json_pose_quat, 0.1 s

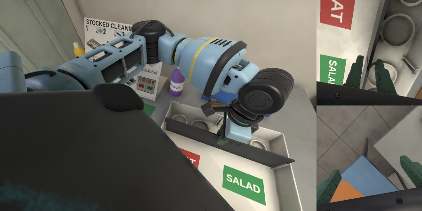R 407 -433 1087, 0 0 -100, 0 100 0, 110. L 434 66 905, 0 0 -100, 87 50 0, 23. Base. Head 52 52. Camera 169 59 1283, 39 49 -78, 78 -62 0
{"right": {"position": [0.407, -0.433, 1.087], "rotation": [0.000, 0.000, 1.000, 0.000], "gripper": 0.110}, "left": {"position": [0.434, 0.066, 0.905], "rotation": [0.002, -0.501, -0.866, -0.001], "gripper": 0.023}, "base": [0.000, 0.000, 0.000], "head": [0.902, 0.900]}

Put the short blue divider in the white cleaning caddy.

{"right": {"position": [0.407, -0.433, 1.086]}, "left": {"position": [0.449, 0.069, 0.938]}}
